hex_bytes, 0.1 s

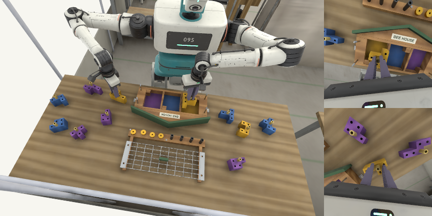R -234 814 562, 0 100 0, -60 0 80, 30. L 181 766 513, -1 100 0, -98 -1 -21, 13. Base. Camera 878, 3 87 50, 100 -4 0

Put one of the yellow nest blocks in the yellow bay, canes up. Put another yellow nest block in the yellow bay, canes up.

800800800800800800C497FD7FF817800800800FF7800800800
